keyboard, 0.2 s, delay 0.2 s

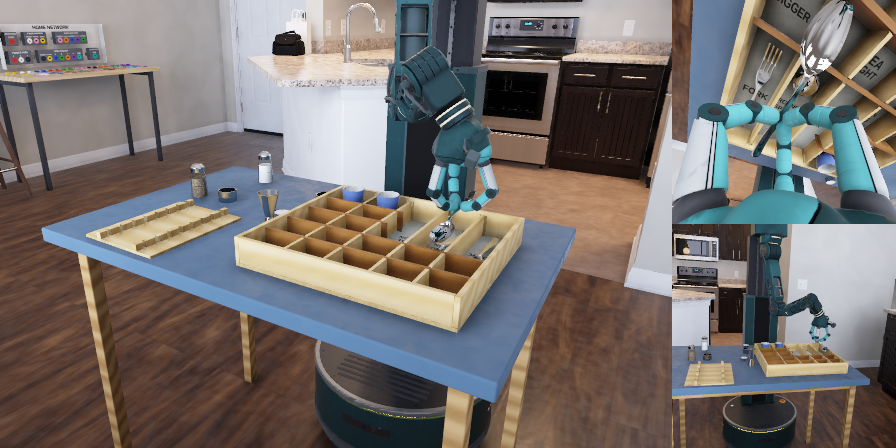R 214 307 866, 3 100 5, -84 -1 54, 5, tips 0 -15 136, 7 4 136, -8 5 136. Base. Camera 415, 0 36 93, 100 -1 0

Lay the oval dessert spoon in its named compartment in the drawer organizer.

> a20 r1 w37 i1 e1 l3 x5
